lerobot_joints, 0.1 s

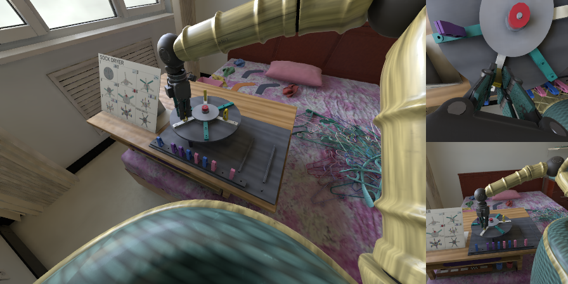R joints 126 -6 74 95 126 70 123, 524 326 147, 0 1 -100, -55 -84 0, 13. Torso joints 480. Camera 120 28 524, 60 25 -76, 38 -93 0
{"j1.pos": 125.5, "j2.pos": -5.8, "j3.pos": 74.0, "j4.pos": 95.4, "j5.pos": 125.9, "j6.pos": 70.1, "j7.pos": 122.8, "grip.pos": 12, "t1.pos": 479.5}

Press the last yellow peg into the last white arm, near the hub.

{"j1.pos": 125.1, "j2.pos": -6.1, "j3.pos": 73.4, "j4.pos": 95.6, "j5.pos": 125.5, "j6.pos": 69.6, "j7.pos": 123.0, "grip.pos": 0, "t1.pos": 478.6}
